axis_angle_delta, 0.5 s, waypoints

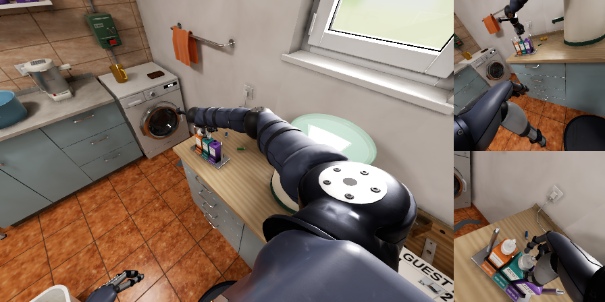R 679 -462 160, 6 2 -100, 31 -95 0, 21, tips 6 21 124, 24 69 125, 6 44 69, -10 41 62, -21 40 56. L 302 121 147, -18 -29 -94, -66 74 -10, 96, tips 15 12 123, 21 -106 124, 4 -106 125, -13 -107 122, -28 -104 102. Base. Head -44 47. Camera 108 -55 775, 49 -47 -73, -69 -72 0

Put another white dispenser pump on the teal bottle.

right position: 0.0 -0.1 0.1; gripper: 0.0; thumb: 0.2 2.2 -0.1; index: 0.0 -2.1 -0.4; middle: 0.0 0.0 -0.1; ring: 0.0 0.0 0.0; little: 0.0 0.0 -0.1
left position: 0.0 0.1 0.0
base: 0.0 0.0 0.0
